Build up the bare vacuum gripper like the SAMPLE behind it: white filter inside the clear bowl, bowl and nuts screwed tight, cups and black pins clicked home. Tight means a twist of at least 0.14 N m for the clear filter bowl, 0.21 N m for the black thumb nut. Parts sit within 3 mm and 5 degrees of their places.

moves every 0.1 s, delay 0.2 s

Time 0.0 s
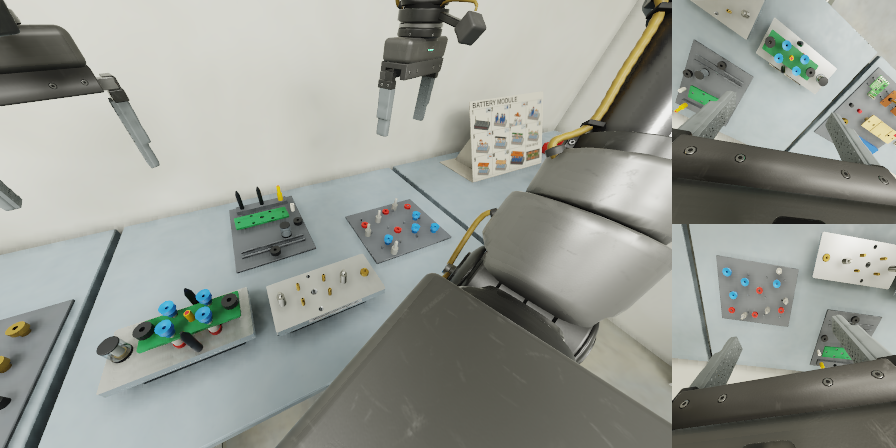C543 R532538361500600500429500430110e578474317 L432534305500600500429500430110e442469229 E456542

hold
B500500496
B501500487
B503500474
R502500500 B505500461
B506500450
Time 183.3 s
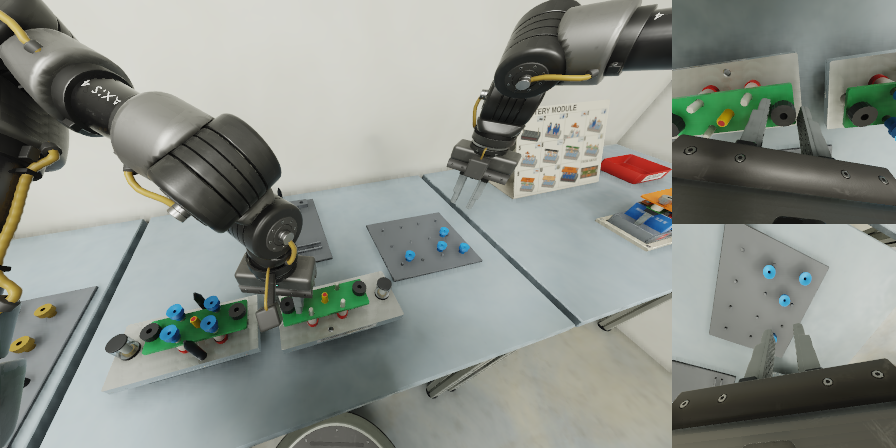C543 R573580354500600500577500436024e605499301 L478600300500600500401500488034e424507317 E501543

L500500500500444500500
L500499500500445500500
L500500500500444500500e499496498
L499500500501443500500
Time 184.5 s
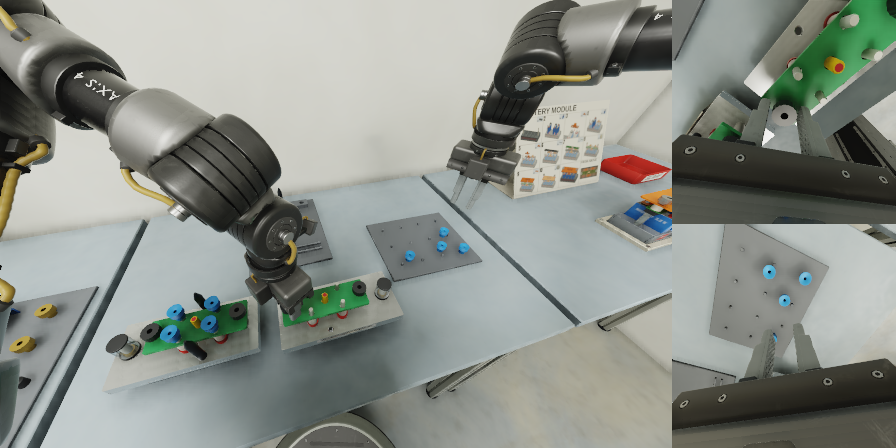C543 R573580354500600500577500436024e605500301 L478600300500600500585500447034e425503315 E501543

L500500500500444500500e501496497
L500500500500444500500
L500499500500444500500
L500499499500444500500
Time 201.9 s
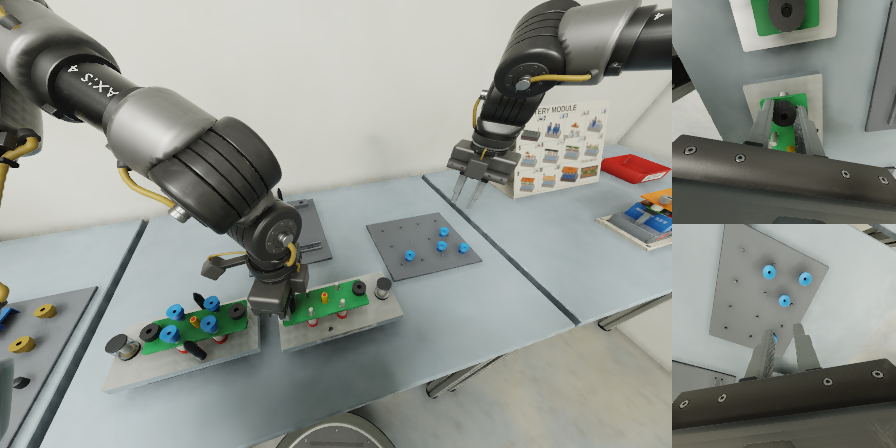C543 R573580354500600500577500436024e605499301 L478600300500600500540500592025e425501314 E501543

L499500500500557500500
L499500500500556500500
L499500500500556500500
L499500500500556500500e501502501
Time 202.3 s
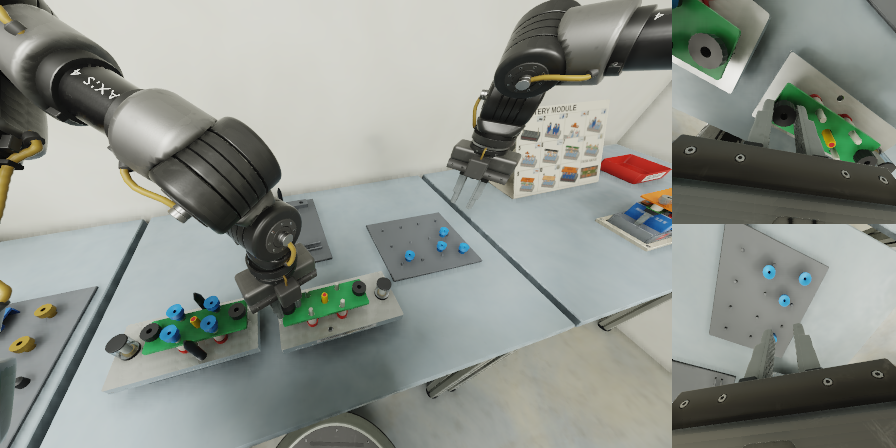C543 R573580354500600500577500436024e605499301 L478601300500600500595500533025e425502315 E501543

L499500500500556500500
L499500500500556500500
L499500500500556500500e500502500
L499500500500556500500
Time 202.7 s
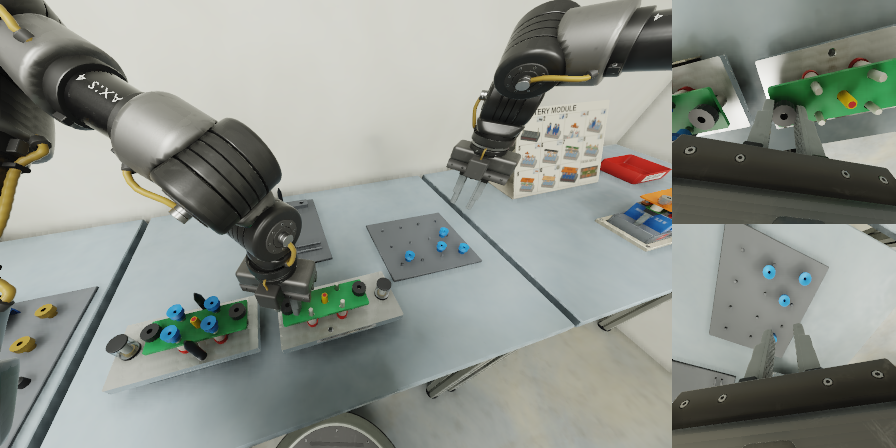C543 R573580354500600500577500436024e605500301 L478601300500600500593500463025e425504316 E501543

L499500500500556500500
L499500500500557500500
L499500500500556500500e501501500
L499500500500556500500
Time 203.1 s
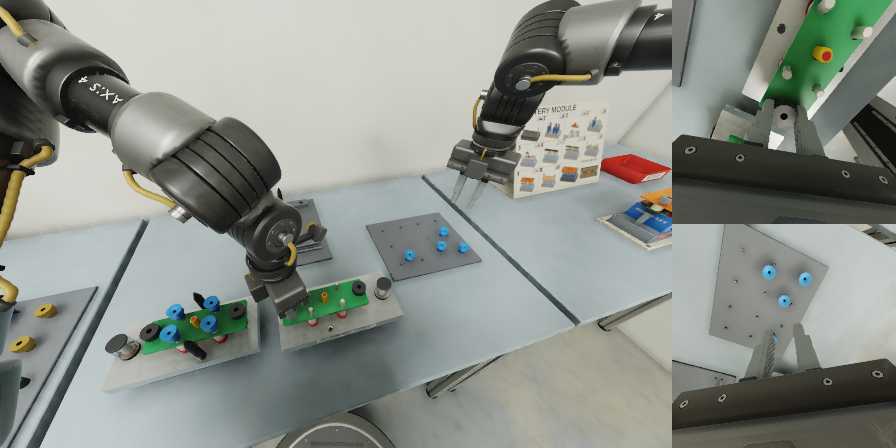C543 R573580354500600500577500436024e605499301 L478601300500600500526500403025e424505317 E501543

L499500500500556500500
L499500500500556500500
L499500500500557500500e500502501
L499500500500557500500
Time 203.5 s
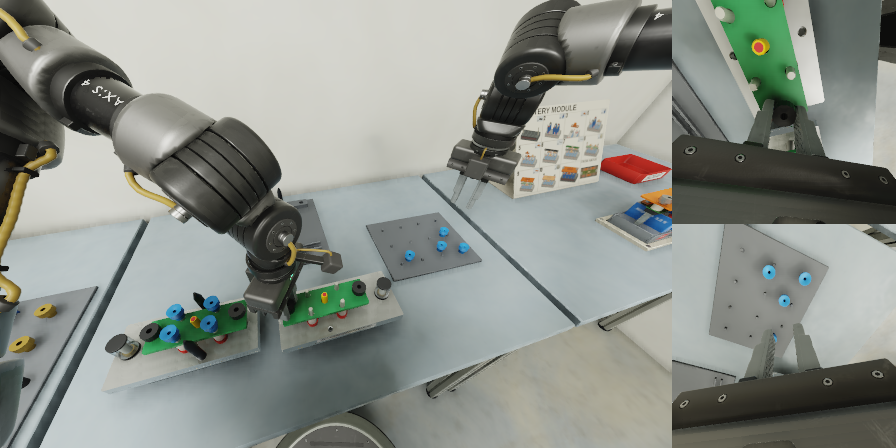C543 R573580354500600500577500436024e605499301 L478601300500600500447500415025e424507317 E501543

L499500500500556500500
L499500500500555500500e500502501
L499500500500556500500
L499500500500557500500
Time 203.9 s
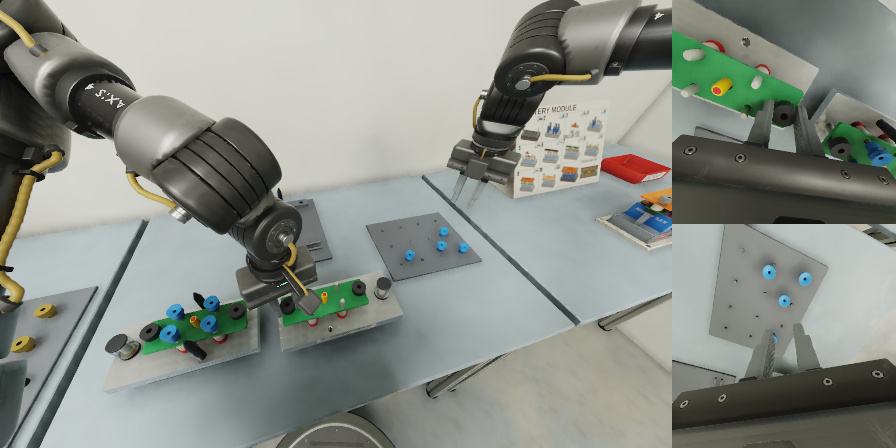C543 R573580354500600500577500436024e605499301 L478601300500600500404500471025e424508318 E501543

L499500500500553500500e500502501
L499500500500534500500
hold
hold
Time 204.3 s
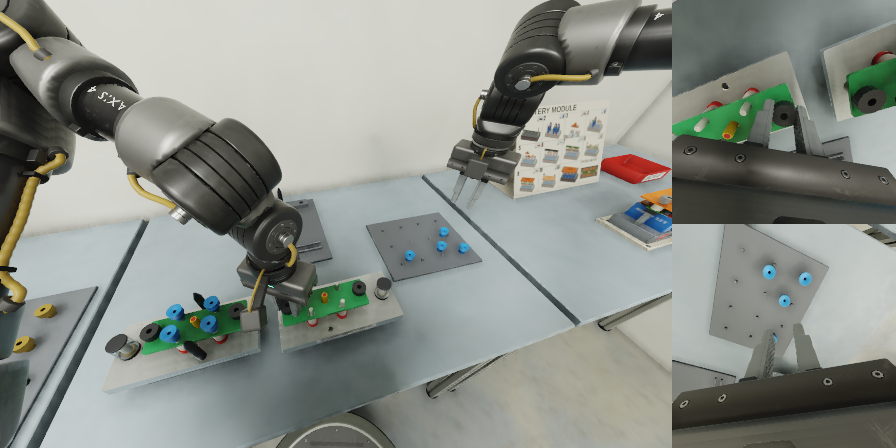C543 R573580354500600500577500436024e605499301 L478601300500600500408500539025e424508318 E501543

L499500500500500500500
hold
L499500500500500500510
L499500500500499500509
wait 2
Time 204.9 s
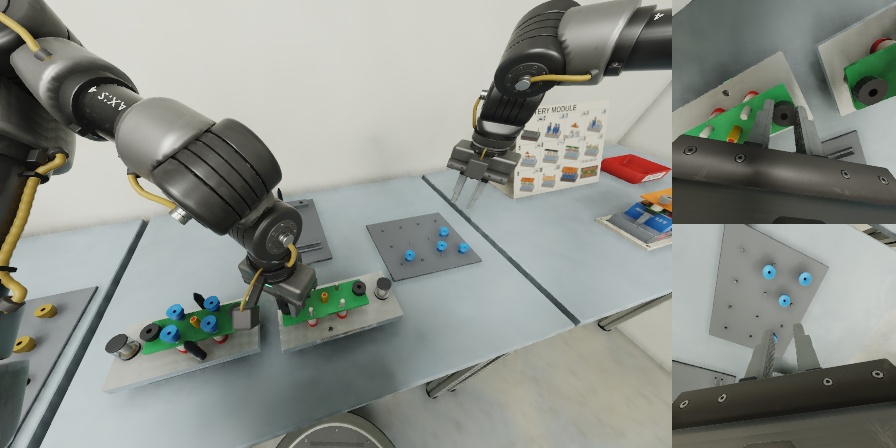C543 R573580354500600500577500436024e605499301 L478601300500600500409500541034e424509318 E501543

L500500500500496500500
L501500500500477500500
L501500500500457500500
L500500499500446500500e500496498
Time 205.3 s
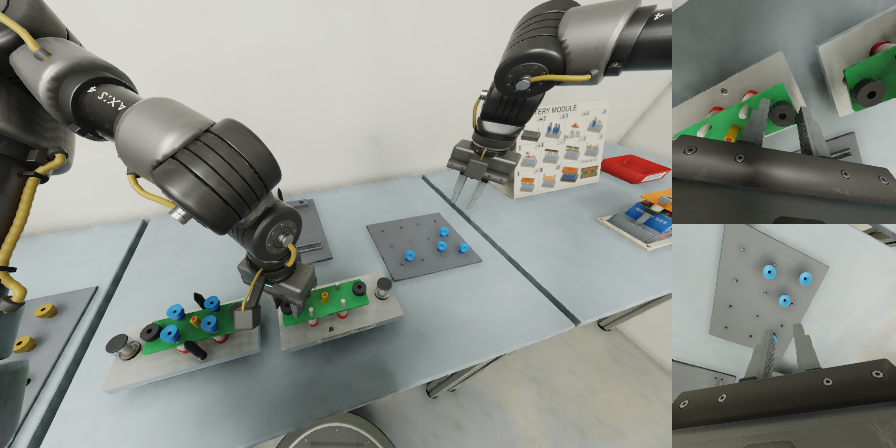C543 R573580354500600500577500436024e605499301 L478601301500600500404500528034e424509318 E501543

L500500499500444500500
L500500500500444500500
L500499500500444500500e500496498
L500500500500444500500
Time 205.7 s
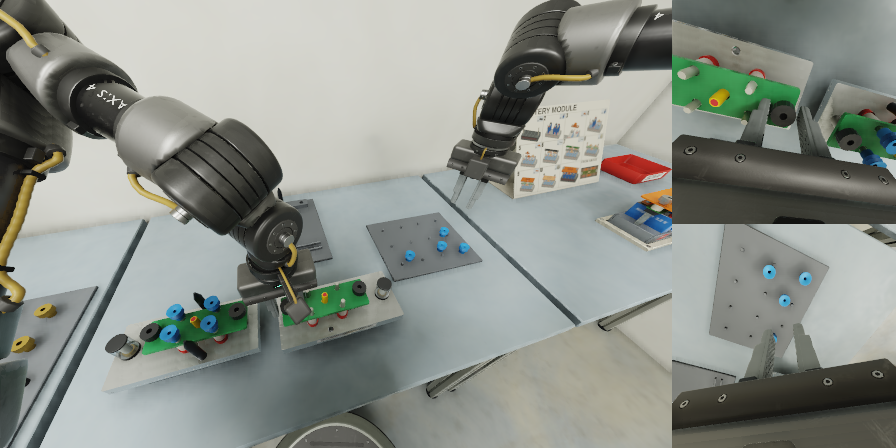C543 R573580354500600500577500436024e605499301 L478601300499600500413499450034e425508318 E501543

L500500500501444500500
L500500500501444500500e500496498
L500499500500444500500
L500500499500444499500e499495497
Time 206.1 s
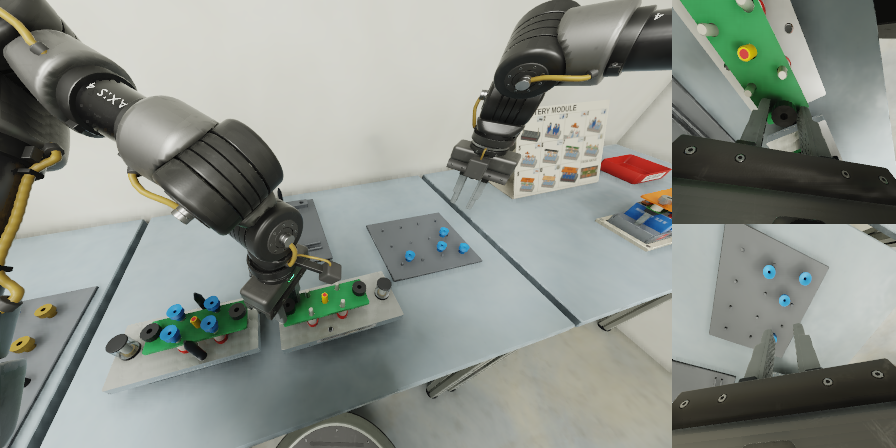C543 R573580354500600500577500436024e605499301 L478601301499600500487500401034e425506317 E501543

L500500500500444500500
L499500500500445500500
L500500500500444500500
L500500500500444500500e501495497
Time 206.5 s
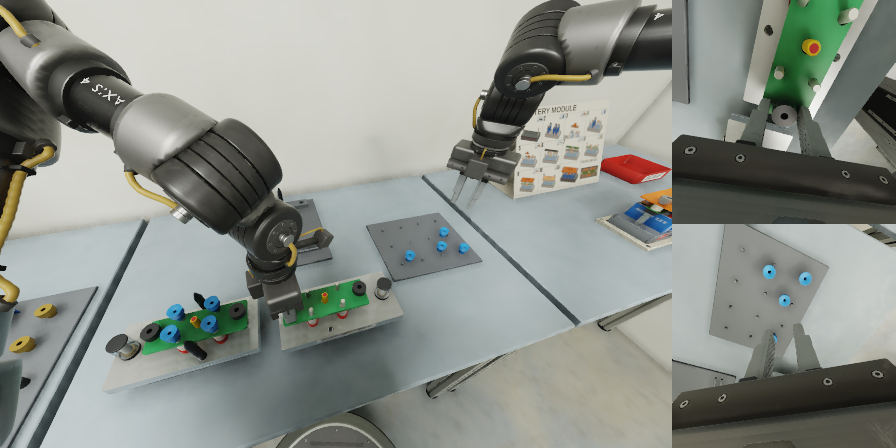C543 R573580354500600500577500436024e605499301 L478601300500600500556500417034e425505316 E501543

L500500500500444500500
L500499499500444500500
L500500499500443500500
L500500500500443500500e502495497
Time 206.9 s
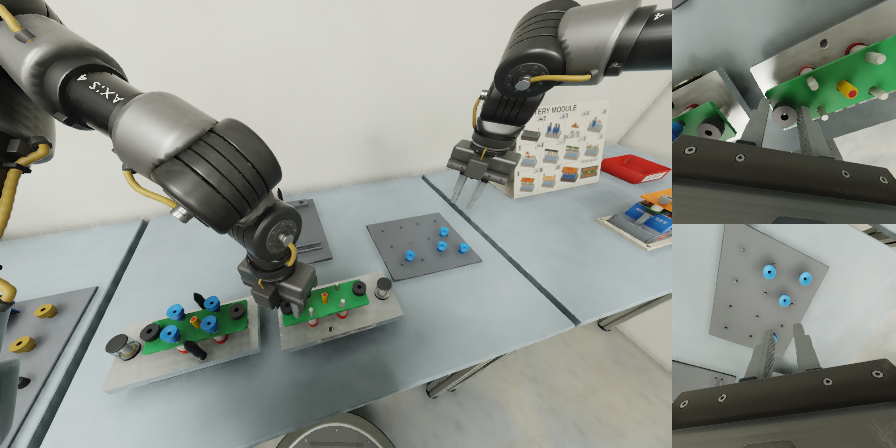C543 R573580354500600500577500436024e605499301 L478601300500600500599500483034e425503316 E501543

L500500500500444500500
L500499500500444500500
L500500500500444501500
L500500500500444500500e502496497
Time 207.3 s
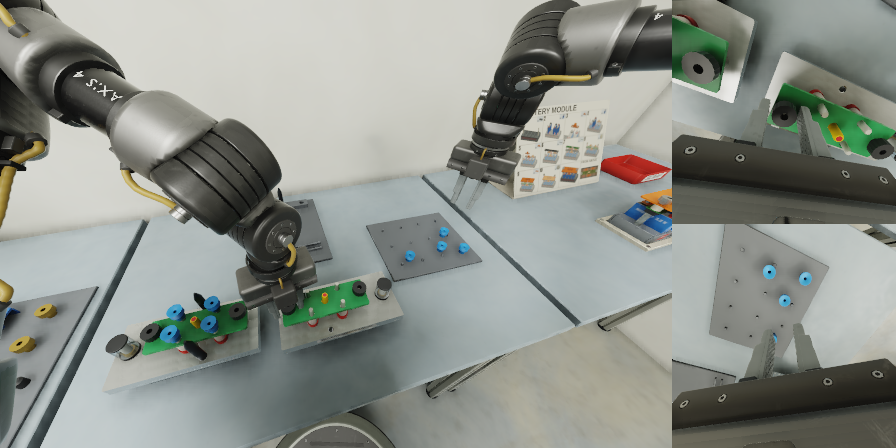C543 R573580354500600500577500436024e605500301 L478601300500600500579500562034e425502315 E501543

L500500500500444500500
L500500500500445500500
L500500500500444500500e501496498
L500500500500444500500
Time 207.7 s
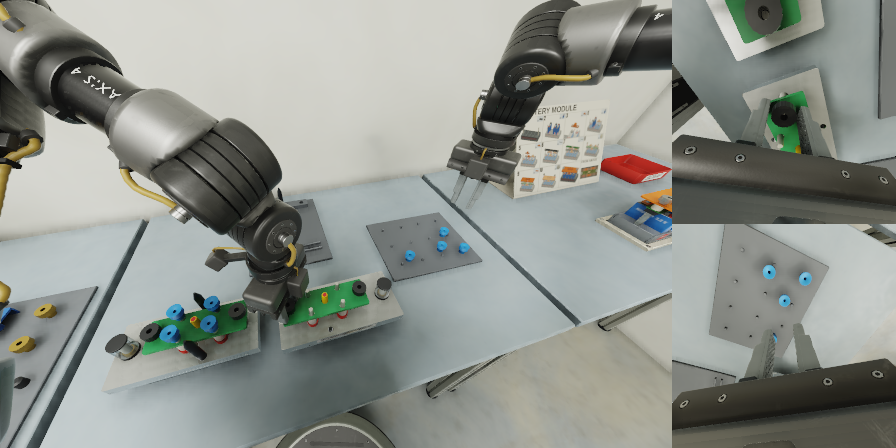C543 R573580354500600500577500436024e605499301 L478601300500600500508500600034e426501314 E501543

L500499500500447500500
L500500499500466500500
hold
L500500500
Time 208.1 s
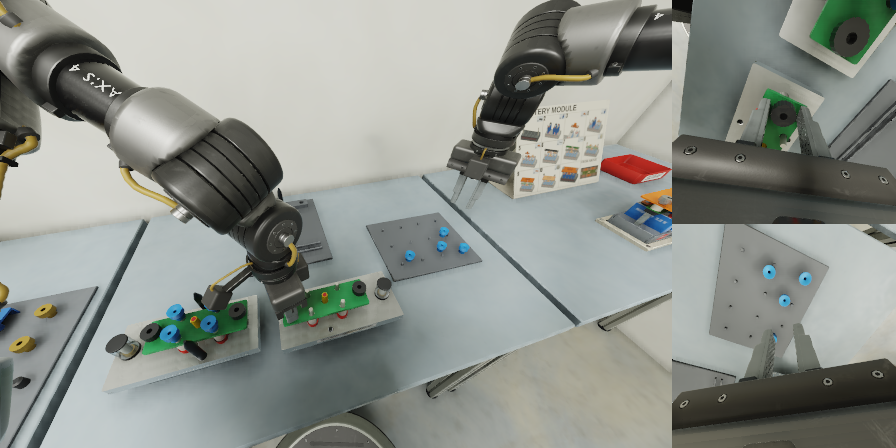C543 R573580354500600500577500436024e605499301 L478601300500600500443500582034e426500313 E501543

L500500500500500500466
hold
hold
hold
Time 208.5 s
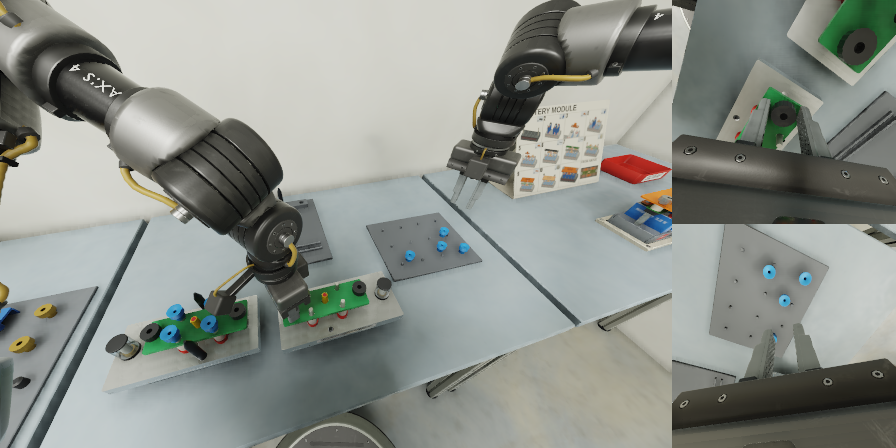C543 R573580354500600500577500436024e605499301 L478601300500600500441500581027e427500313 E501543

L500500500500504500500
L500500500500522500500e499499499
L500500500500541500500
L500500500500550500500
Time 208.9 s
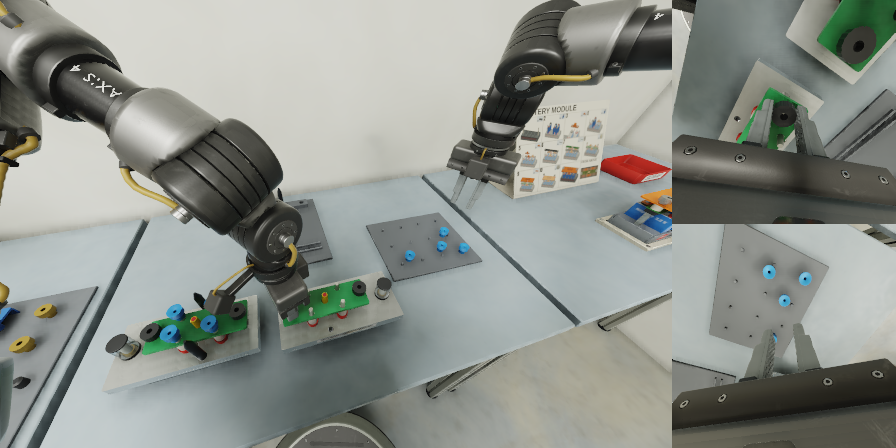C543 R573580354500600500577500436024e605499301 L478601300500600500452500588026e427500313 E501543

L500500500500552500500e499502502
L500500500500552500500
L500500500500552500500
L500500500500553500500
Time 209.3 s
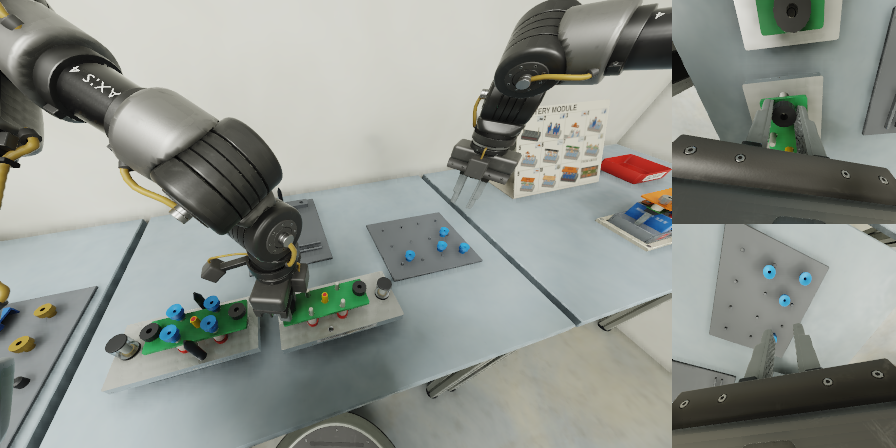C543 R573580354500600500577500436024e605499301 L478601300500600500525500597026e426501314 E501543

L500500500500553500500e500501501
L500500500500553500500
L500500500500552500500
L499500500500553500500
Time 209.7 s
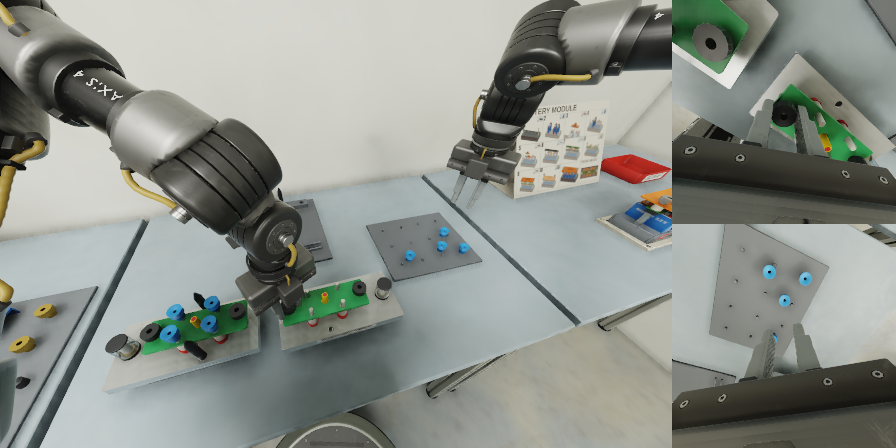C543 R573580354500600500577500436024e605499301 L478601300500600500585500552026e426502315 E501543

L499500500500553500500e499501500
L499500500500552500500
L499500500500552500500
L499500500500553500500
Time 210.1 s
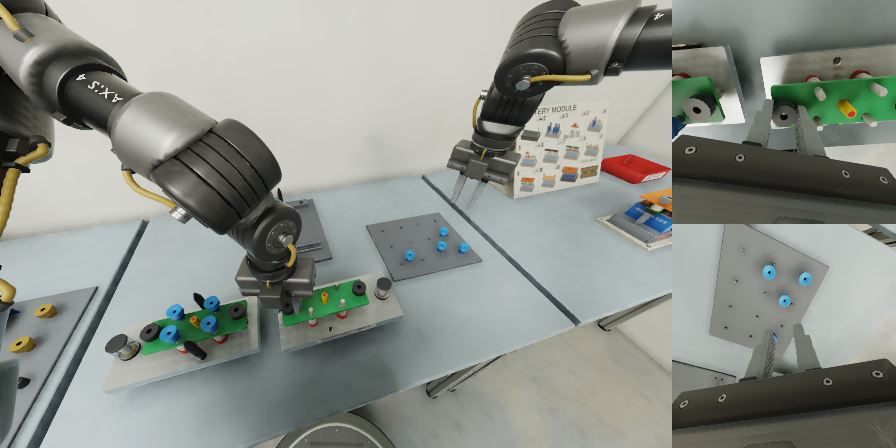C543 R573580354500600500577500436024e605499301 L478601300500600500598500478026e425503316 E501543

L499500500500553500500e501501500
L499500500500552500500
L499500500500552500500
L499500500500552500500
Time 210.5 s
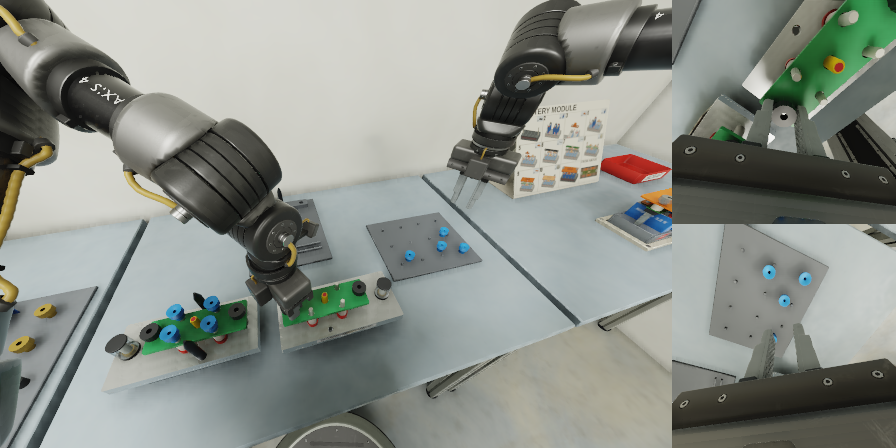C543 R573580354500600500577500436024e605499301 L478601300500600500547500412026e425505316 E501543

L499500500500553500500
L500500500500553500500e501501501
L500500500500549500500
L500500500500532500500
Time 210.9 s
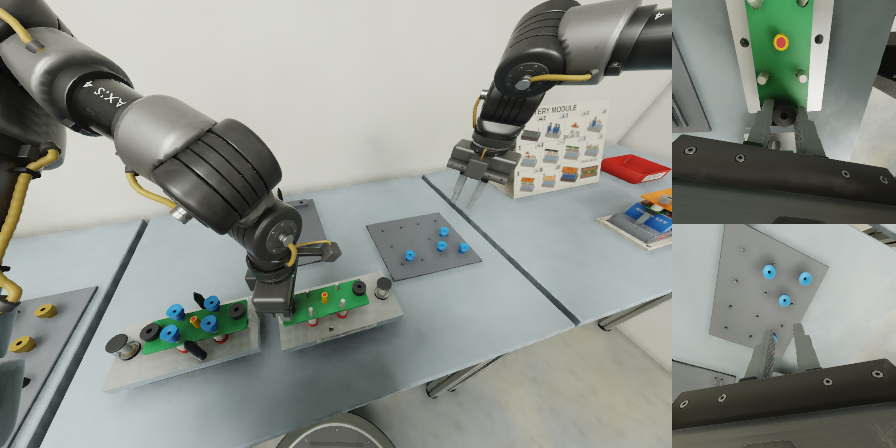C543 R573580354500600500577500436024e605499301 L478601300500600500483500402025e425506317 E501543

L500500500500514500500
hold
hold
L500500500500502500510
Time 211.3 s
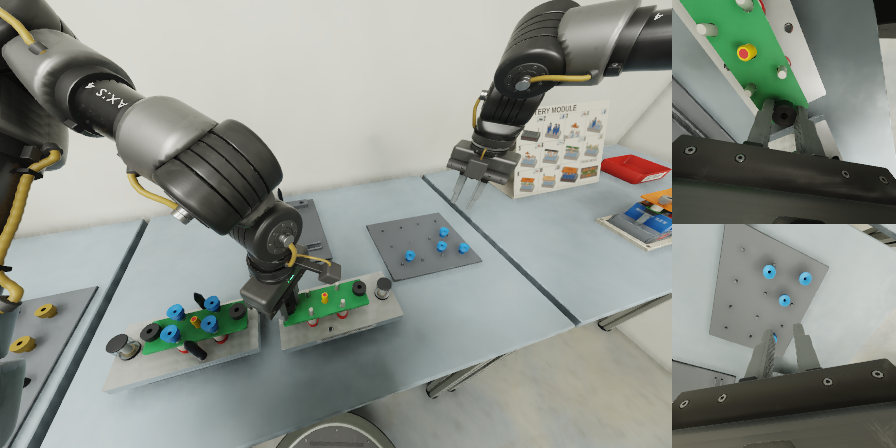C543 R573580354500600500577500436024e605500301 L478601300500600500457500410025e425507317 E501543

L500500500500502500509
hold
hold
R499501499 L500499499
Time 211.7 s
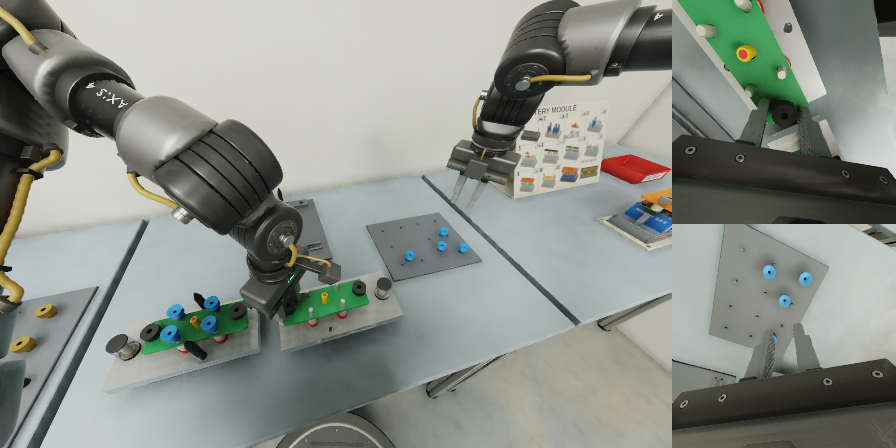C543 R573580354500600500577500436024e605499301 L478601300500600500456500410034e425507317 E501543

R493506497500501500500 L500491499
R486513495500502500500 L499482501
R478523492500503500500 L495474506
R471530489500504500517 L489471512
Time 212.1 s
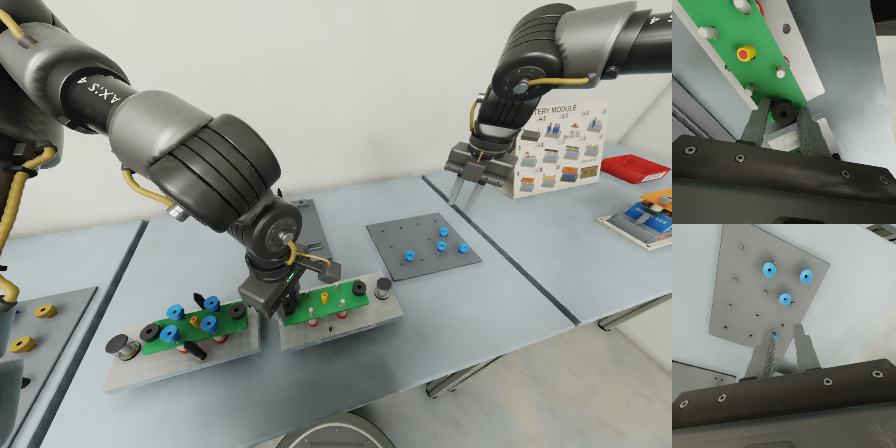C543 R570583353500600500576500435024e605501302 L478598300500600500455500411034e423504316 E501543

R467535488500505500500e490515515 L478476524e466489484
R466536488500505500500 L468484534500499500500e461497486
R469537489500505500500 L463488540e462501487
R474537490500504501500 L463489541500499500500e469495483
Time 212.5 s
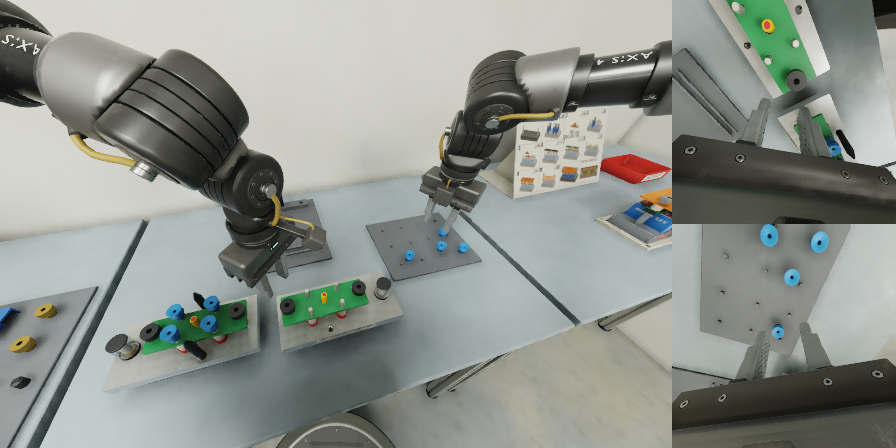C543 R557597348501600500571500430041e601507309 L470587310500600500456500410034e410500310 E501543

R484532493500503501500 L464489541e475494483
R493524497 L465488540501499501500e482492484
R498513499 L464488540501498501500e487491486
L463488541e491494490
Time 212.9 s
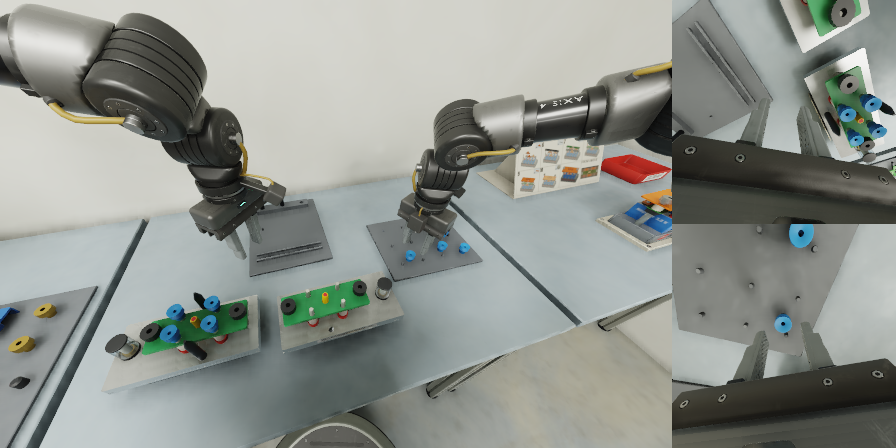C543 R549611345500600500568500427041e597515315 L452582329500600500457500410034e398498303 E501543

L463488541e494498495
L463489541501499500500e498500499
L464490541
L467494538501499501500
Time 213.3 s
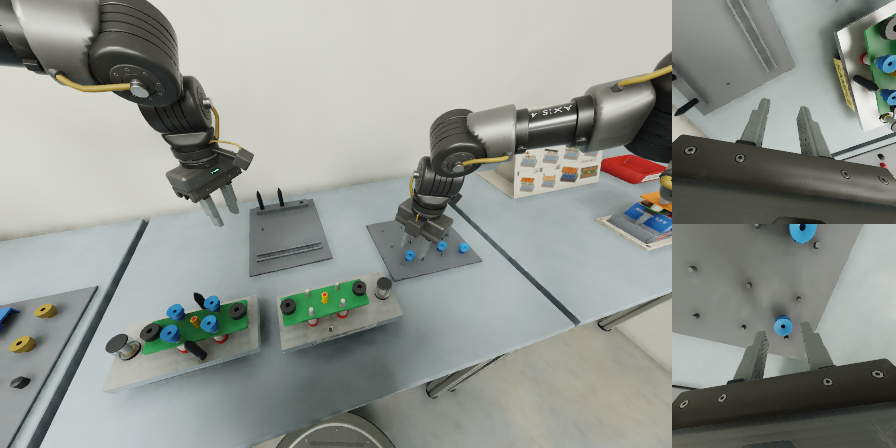C543 R549611345500600500568500427041e597516315 L439578344501600500458500409034e395497300 E501543

L476506527
L488515515
L495513506
hold
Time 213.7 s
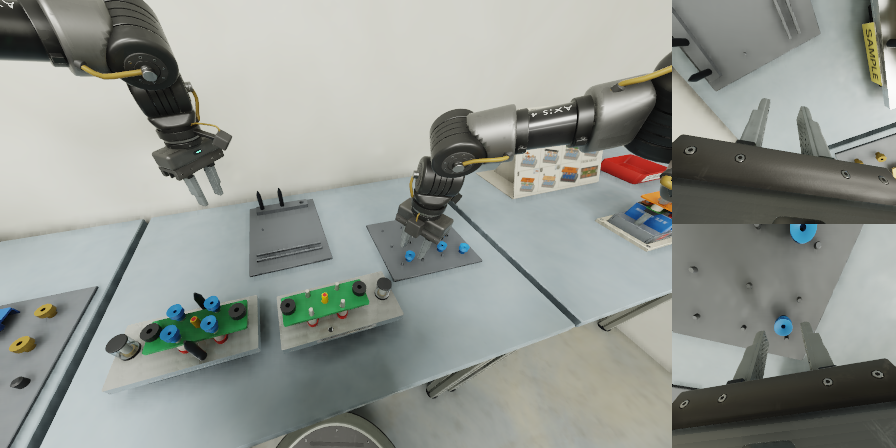C543 R549611345500600500568500427041e597516315 L428579355500600500459500409034e396499302 E501543

hold
hold
L501500500
hold
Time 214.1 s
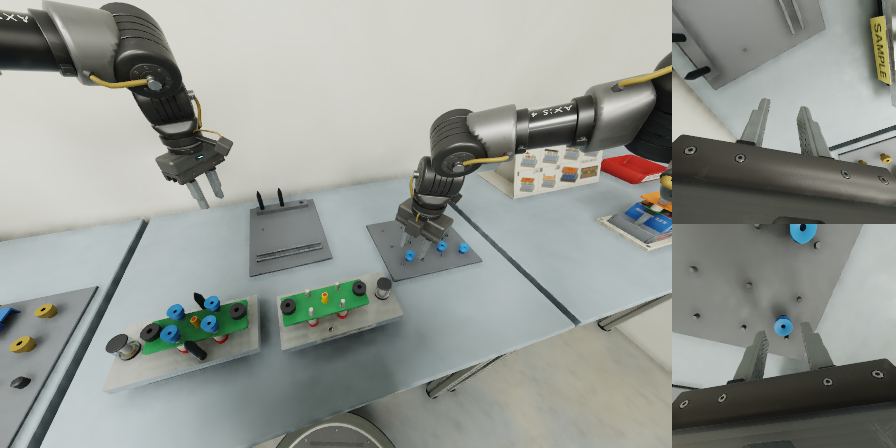C543 R549611345500600500568500427041e597516315 L428580356500600500459500409034e396500303 E501543

hold
L501500500
hold
hold
hold
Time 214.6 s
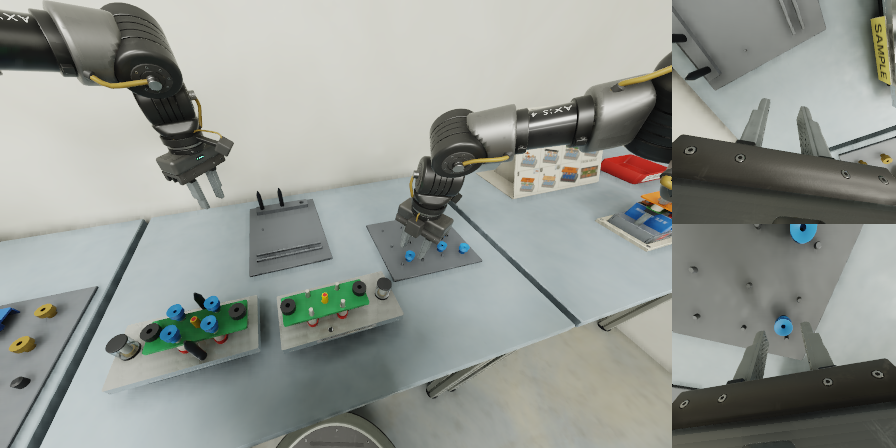C543 R549611345500600500568500427041e597516315 L428581356500600500459500409034e396500303 E501543

R500508501
R500515501
R500517501
R500513501
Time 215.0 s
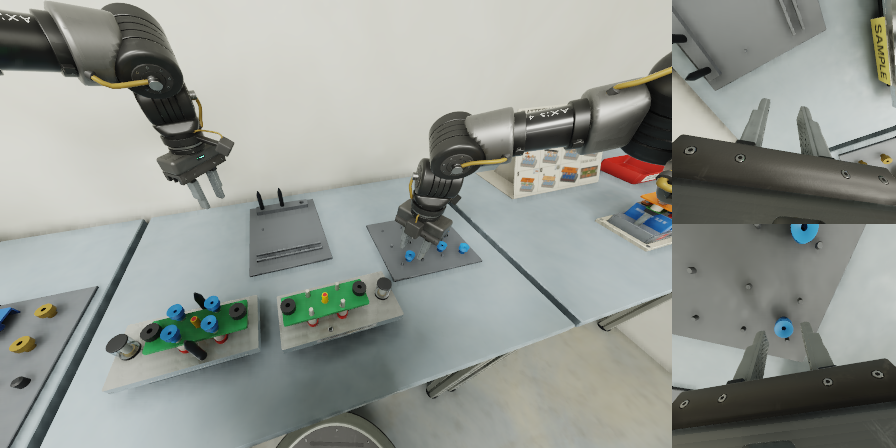C543 R550615345500600500568500427041e597518316 L428581356500600500459500409034e396500303 E501543

R500508500
R500502499
hold
hold
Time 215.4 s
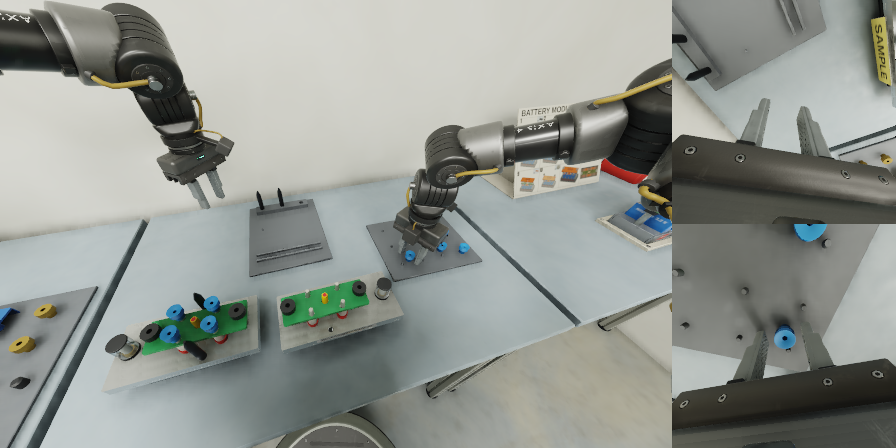C543 R549618345500600500568500427041e597521317 L428581356500600500459500409034e396500303 E501543

R500500500500500500460
hold
hold
hold
hold
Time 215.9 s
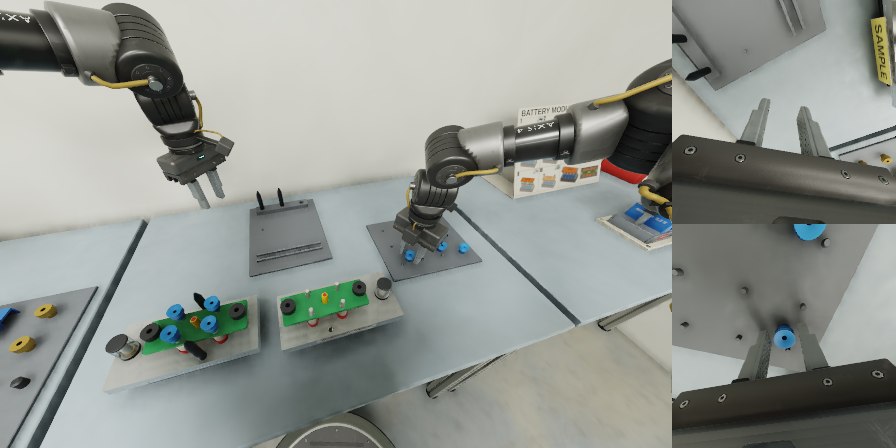C543 R549618345500600500568500427022e597520317 L428581356500600500459500409034e396500303 E501543

hold
R500499500
R500493500
R500485500
R498477498
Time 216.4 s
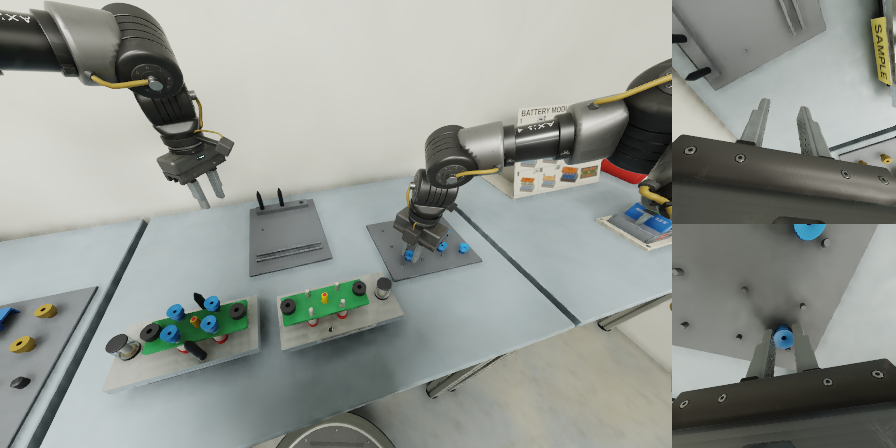C543 R549617345500600500568500427021e597520317 L428581356500600500459500409034e396500303 E501543

R494472495
R483470487
R472471478
R464476472e477479496
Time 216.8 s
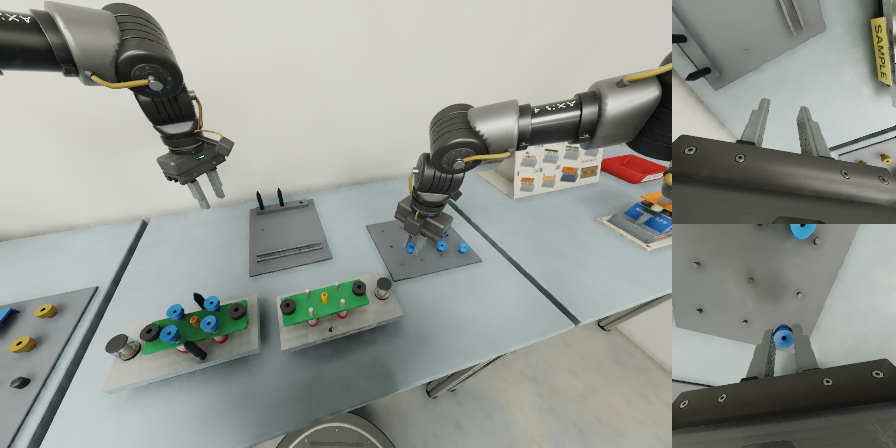C543 R546606343500600500568501427021e596513314 L428581356500600500459500409034e396500303 E501543

R460481469
R459484468
R459485468
R459485468
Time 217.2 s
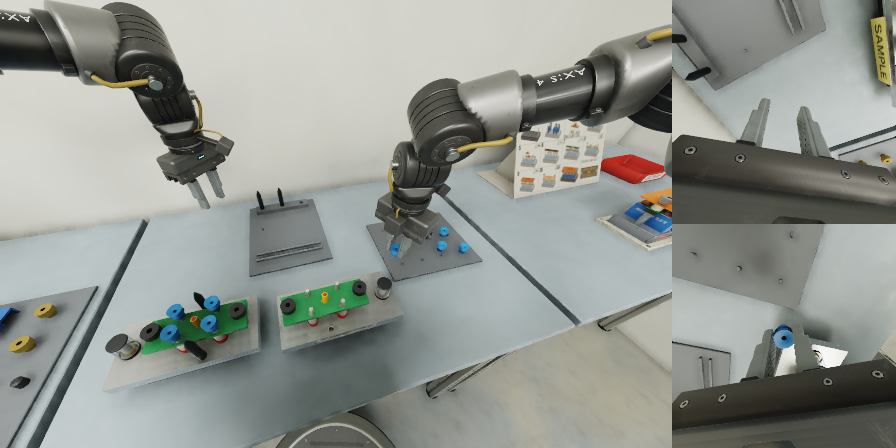C543 R530597330500600501568500427021e586505313 L428580356500600500459500409034e396500303 E501543

R460485469 L500500500
R459485468e465485494
R459485469
R459485468
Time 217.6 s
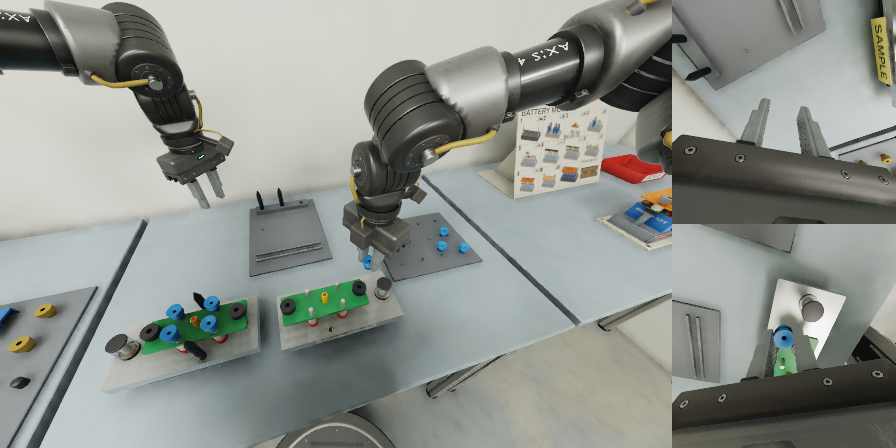C543 R511590315500600500568500427021e571500311 L428581356500600500459500409034e396500303 E501543

R460487469
R461494470
R464503472
R477514482
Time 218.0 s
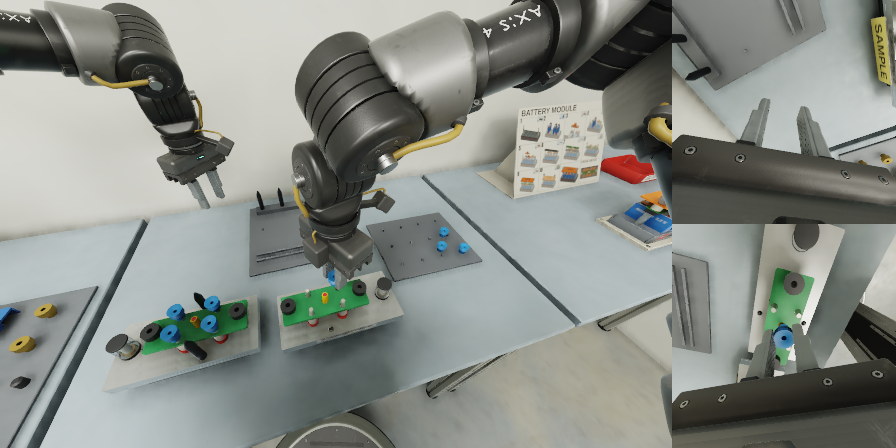C543 R496586303500600500568500427021e555496308 L428581356500600500459500409034e396500303 E501543

R490520492
R498515498
R500505500
hold
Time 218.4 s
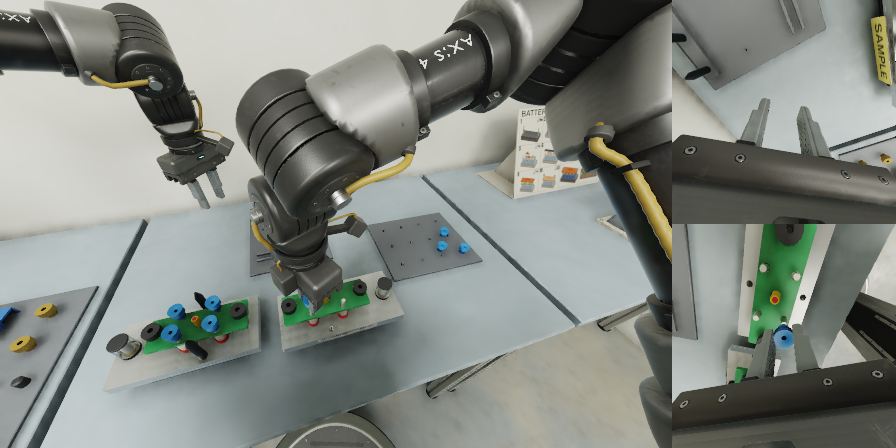C543 R489592298500600500568500427021e547500309 L428581356500600500459500409034e396500303 E501543

hold
R500503500499500499500
R500506500498500498500e496502500
R501507500e496502500
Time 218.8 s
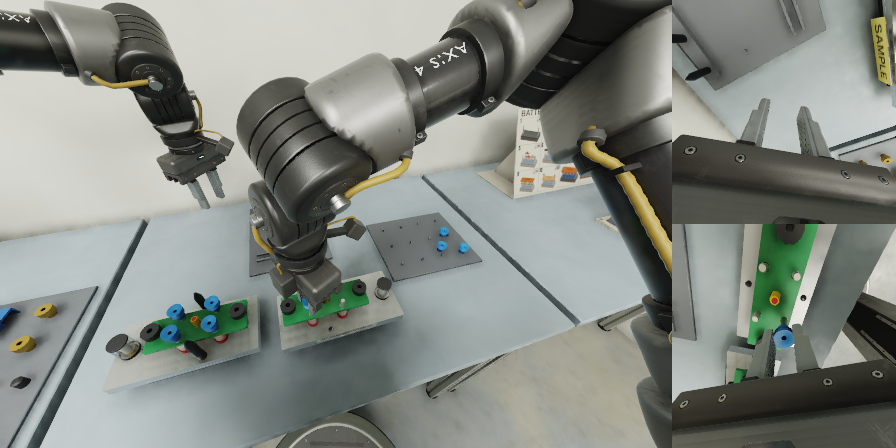C543 R489593298500600500568499427021e547500310 L428581356500600500459500409034e396500303 E501543

R500505500
R500505499
R500506499
hold
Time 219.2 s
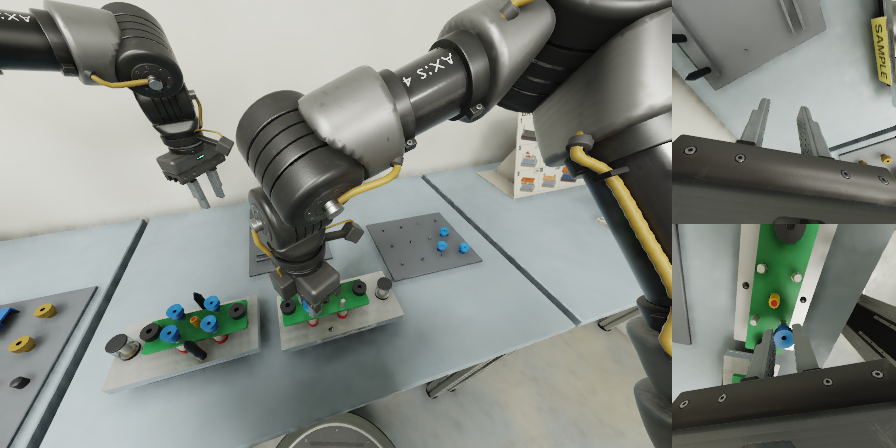C543 R489595298502600498568498427021e545501310 L428580356500600500459500409034e396500303 E501543

hold
hold
R500500500
hold
R500502500
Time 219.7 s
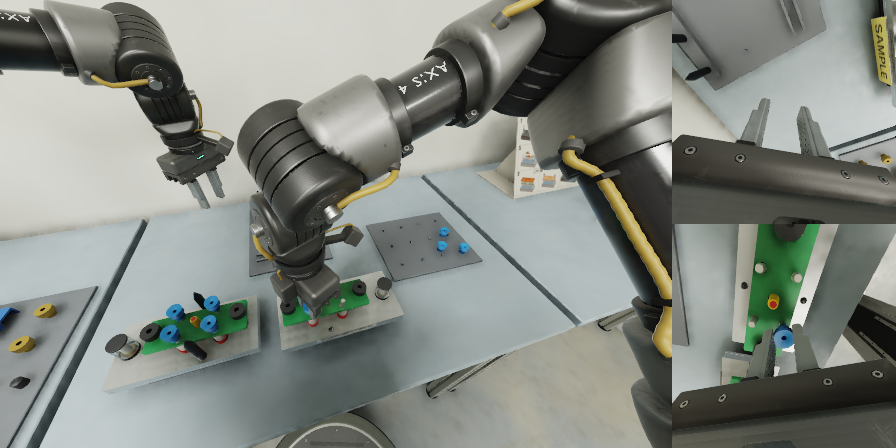C543 R489596298502600498568498427021e545502310 L428580356500600500459500409034e396500303 E501543

R500505500
R500506500
R501508500
hold
R500506500499500500500
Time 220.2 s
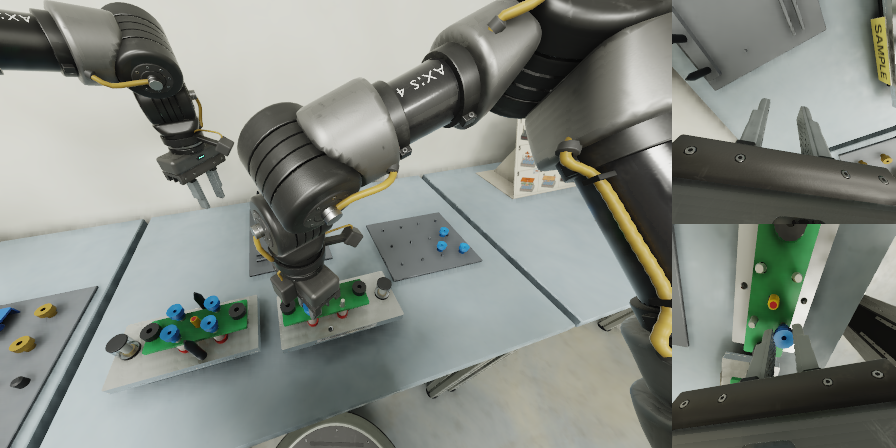C543 R489597298502600499568498427021e545502311 L428580356500600501459500409034e396500303 E501543

R500502500
R500497500
R500496500
hold
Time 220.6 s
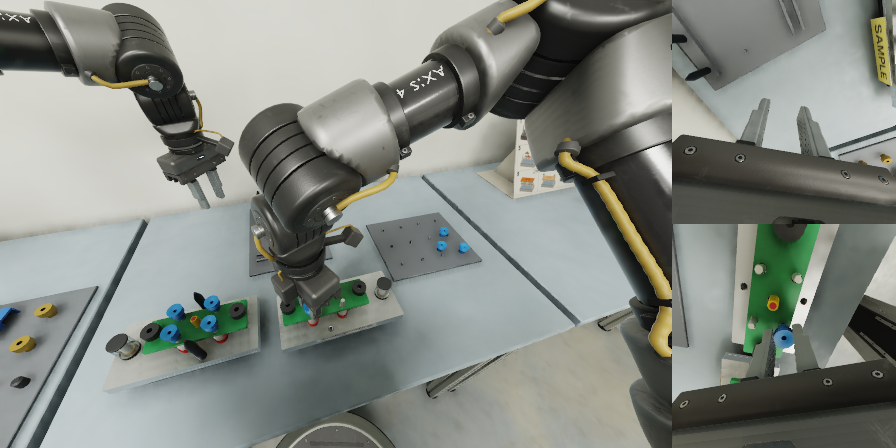C543 R489597298502600498568497427021e545502311 L428581356500600500459500409034e396500303 E501543

hold
R500498500
R500499500500500500510
R500500500500500500509
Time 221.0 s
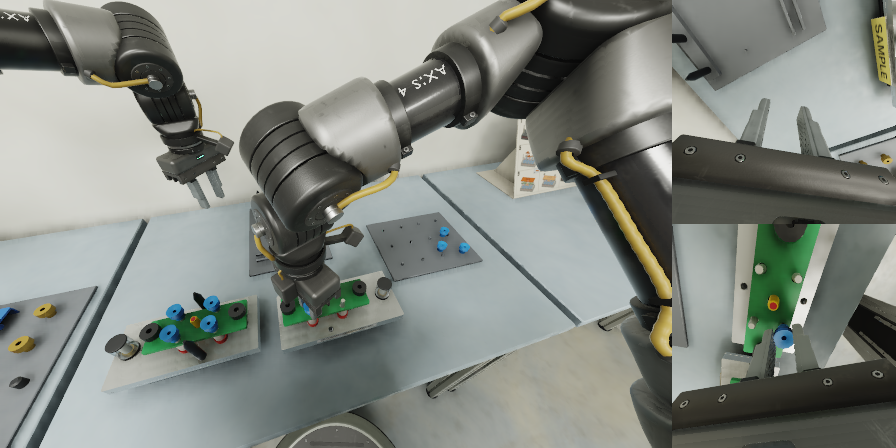C543 R489597298502600498568497427021e545502311 L428580356500600500459500409034e396500303 E501543

hold
hold
R500498500
R500490499
